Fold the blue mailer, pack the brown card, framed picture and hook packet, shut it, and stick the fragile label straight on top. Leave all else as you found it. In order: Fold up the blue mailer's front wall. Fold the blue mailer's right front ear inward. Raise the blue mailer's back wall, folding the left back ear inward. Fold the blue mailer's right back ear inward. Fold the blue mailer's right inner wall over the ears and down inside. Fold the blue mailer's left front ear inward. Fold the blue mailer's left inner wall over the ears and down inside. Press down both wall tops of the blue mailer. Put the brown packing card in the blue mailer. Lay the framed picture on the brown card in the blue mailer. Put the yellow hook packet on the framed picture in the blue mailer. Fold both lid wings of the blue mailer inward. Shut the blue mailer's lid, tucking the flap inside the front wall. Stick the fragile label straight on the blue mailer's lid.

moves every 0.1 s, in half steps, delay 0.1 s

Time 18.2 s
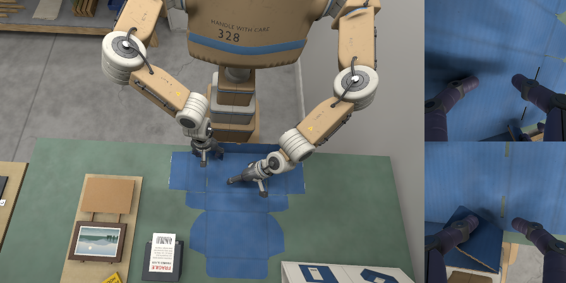C574 R496699296514598488401514501040t500471646i500528647e446604332 L521703272452586485417449476039t500528646i500472646e589618322

R465480449491500501500
R455472436488500500500 Li500471502
R480476442486498492500t500501500
R527488451483496480500
R569500464482492469500 L516496507
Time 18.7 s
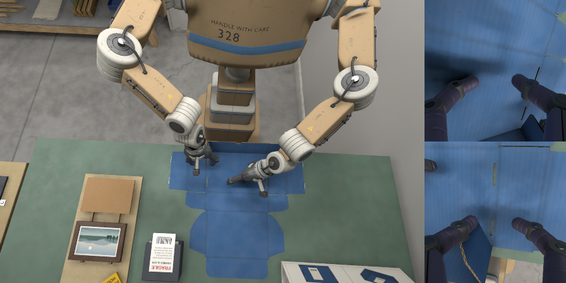C574 R491695285516597481401516500041t500470646i500528647e443602333 L521703272452586485417449476039t500528646i500472646e589618322

R588504471480492466500 L530466503499502498500
R590508483483492468500 L557452490493506497500
R593510500493492472500 L587458474484514493500i500487500
R589512512500494477500 L607472464479520492500i500517499
R586514519502496480500 L615480459478522490500i500525499
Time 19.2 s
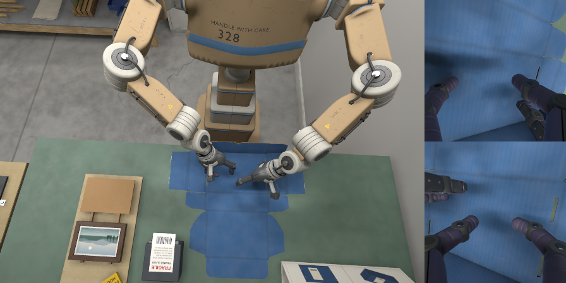C574 R512696278542586471409541490040t500471646i500528647e444612331 L532696269454587482415451482066t500528646i500445649e598610321

R570518519502496485500 L614482458477522488500i500524498
R545524513501496490500 L608484459477522488500e549504508
R520526507501498495500 L589488466480518491500i500506499e541512506
R505530504 L574490472484514493500e529510506
R500522504 L553490480489510493500e515512502
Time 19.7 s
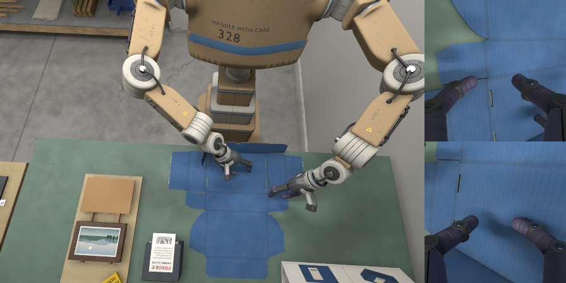C574 R527702280552581475415551488040t500471646i500528647e451620331 L560692257457586473410458509041t500528646i500471647e614608323

L538492486492508495500
Ri500507503 L527496491493504497500
R501510506i500509504
Ri500511504
Ri500513504 L499496503500500500500
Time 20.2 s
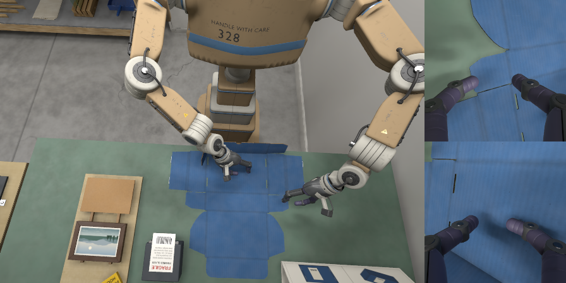C574 R527704280552581474415551488033t500471646i500521644e451621331 L569691253458586470409462517040t500528646i500472647e618609324

Ri500514504
Ri500516505
Ri500517505 L500512504501498495500
Ri500518505 L500538504500494484500
Ri500519505 L499554503499492479500
Ri500520504 L498552501500494484500
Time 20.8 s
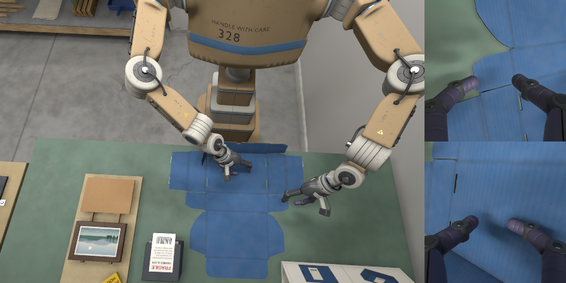C574 R527703280552581474415551488034t500471646i500522645e452621331 L570695253463588469407466515040t500528646i500472647e615610324

Ri500521504 L498542501499496491500e473536493
Ri500522504 L498534504500498496500e482534497
Ri500523504 L492522502
Ri500524504 L483508503
Ri500525504 L482504506500504512500
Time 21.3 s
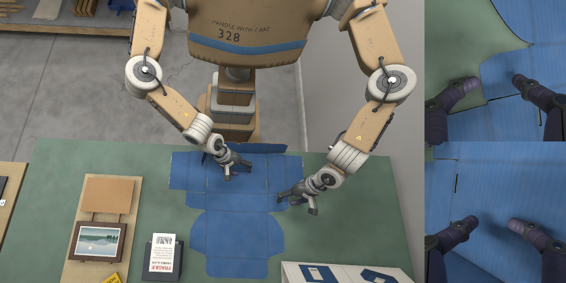C574 R527703280552581474415551488035t500471646i500523646e452621331 L569705253471590468404474512038t500528646i500474646e609617322

L495500508502512534500i500498501
Ri500526503 L504494507503518547500
Ri500527503 L507488508502518550500
R499516505i500527503 L501478506501518548500i500500502
Ri500528503 L499470505501516541500
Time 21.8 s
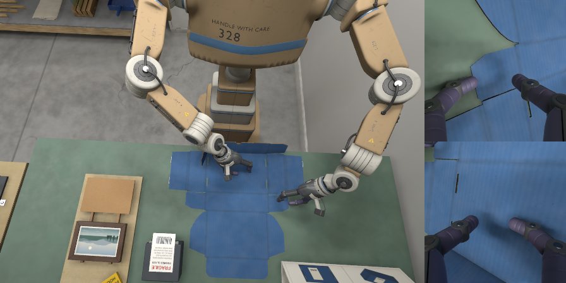C574 R527703280552581474415551488037t500471646i500524646e452621331 L568703253446580473416450520042t500528646i500470646e617622324

L490460503500512531500i500505500
Ri500528503 L481456504499508522500i500508499
Ri500529503 L473454505499506517500i500511499
L462456506498506513500i500515498
Ri500529503 L450458506499504510500i500518498
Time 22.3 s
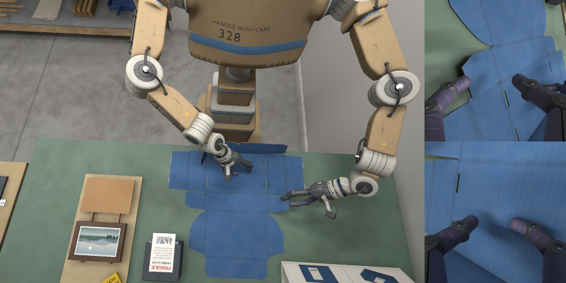C574 R527703280552581474415551487038t500471646i500526646e452621331 L568694253427565478431432526051t500528646i500461648e620625326

L440464508501504509500i500520497
L440472505i500508499
Ri500529503 L439480504i500498500
Ri500530503 L435494504500498493500i500494501
Ri500530502 L428512504499492479500
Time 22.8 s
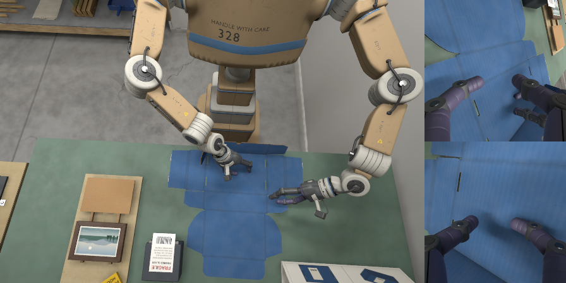C574 R527703280552581474415551488039t500471646i500526646e452621331 L553687254424561480435429528034t500528646i500478646e618622325

L428530504498488469500
Ri500531502 L430542504493484460500i500498500
L444544503486482457500
L457544507484484461500
L473534505485488471500
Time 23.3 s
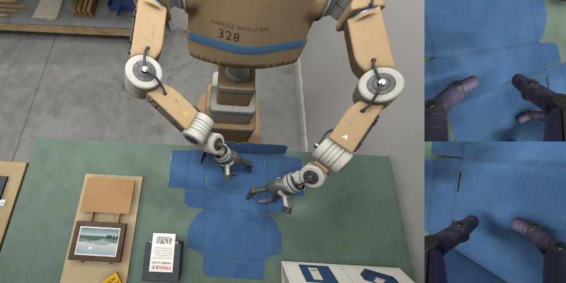C574 R527703280552581474415551487039t500471646i500527646e452621331 L536696255446578469416451522039t500529646i500473647e602619322

hold
Ri500531502
hold
hold
L501498502
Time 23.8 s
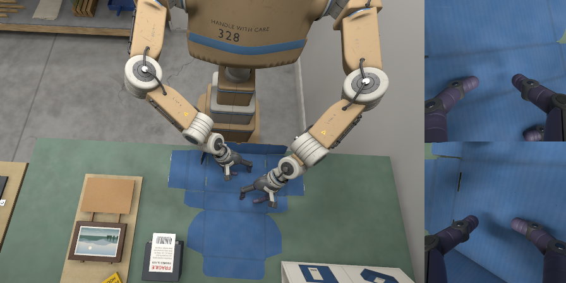C574 R527703280552581474415551487039t500471646i500527646e452621331 L533700255458582462409463521040t500529646i500472647e595619322

hold
L503500501
hold
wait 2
L505464501506504506500
L512432497512508509500
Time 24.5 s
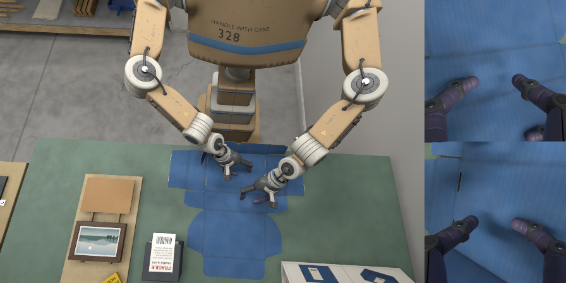C574 R527703280552581474415551487039t500471646i500527646e452621331 L533700255457582462410463521040t500529646i500472647e595619322

L535420496515508510500
L556430497514506508500
L581452496508502502500
L599478494504500495500
L603500497
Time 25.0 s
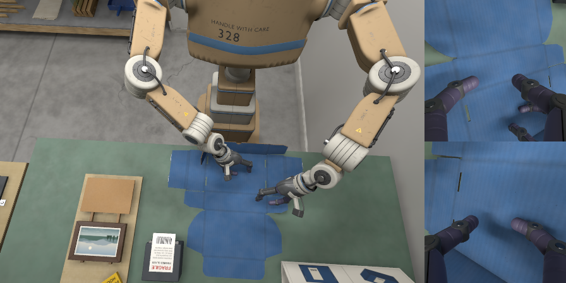C574 R527703280552581474415551487039t500471646i500527646e452621331 L547685253452583472413456521040t500529646i500472647e604610322

L597518498
L580544501500502507500
L558564500500506516500
L539568500500506516500
L524560502500504512500
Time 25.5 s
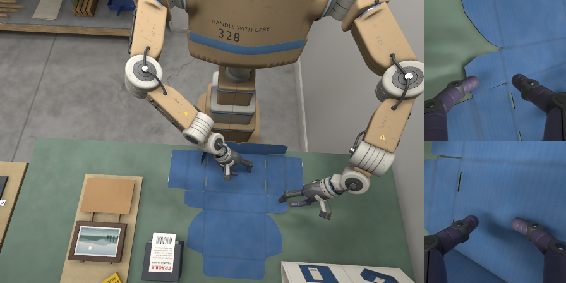C574 R527703280552581474415551487039t500471646i500527646e452621331 L568695252446580474416451522040t500529646i500472647e617615324

L508546502500502507500
L498536504
L488518503
L481504504499500503500
L484492505501504513500
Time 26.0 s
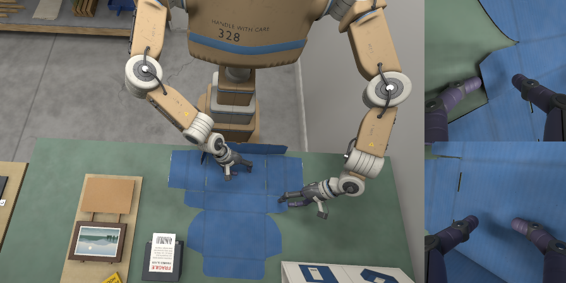C574 R527703280552581474415551487040t500471646i500527646e452621331 L569704252442578475418447524037t500529646i500475645e615625324

L491478505503508524500i500496502
L497466502502510527500
Ri500530503 L495462503500508523500i500499500
L487460505500506519500i500501500
L482460506500504512500
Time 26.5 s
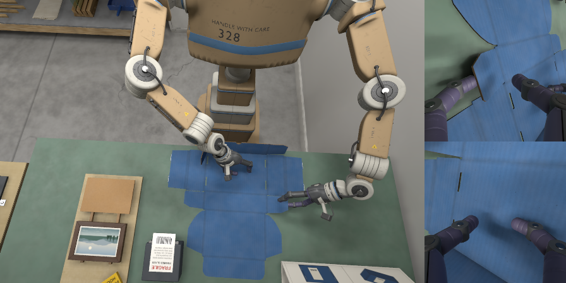C574 R527703280552581474415551487039t500471646i500527646e452621331 L566697252428566480431433528041t500529646i500470647e614629325

L473458505500504507500i500502499
L465460504501502506500i500503499
Ri500529503 L458464504500502504500
L452470505500502504500i500503499
L441480507500500500500
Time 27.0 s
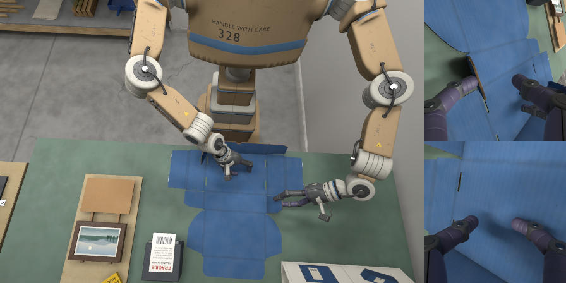C574 R527703280552581474415551487039t500471646i500527646e452621331 L558688253423562482436429530041t500529646i500471647e615625324

L434494507499498494500i500503499
L431510506498494485500i500503500
L431524506498490473500
L431536506495486464500
L439544506489484458500
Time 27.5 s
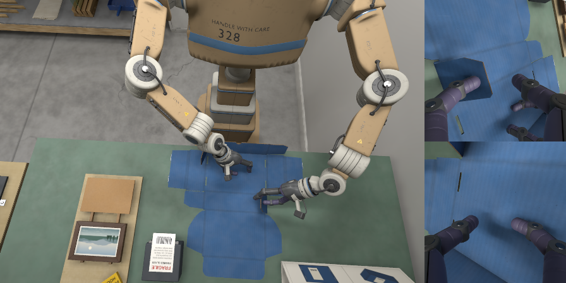C574 R527703280552581474415551487039t500471646i500527646e452621331 L541691254433571478426438527038t500529646i500474646e608621322

L452546505484482461500i500499500
L465542504482484466500
L481524504488490479500
Li500498501
hold
